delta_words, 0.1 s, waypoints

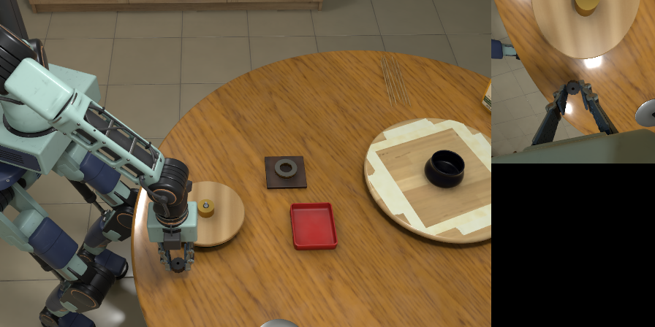R -119 1166 679, 0 100 0, 100 0 3, 29. Base. Camera 1224, 2 77 63, 100 -2 0

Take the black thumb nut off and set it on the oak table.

R left 1 down 32 near 2 tipnear 1 cw 6 close 28 B500500500
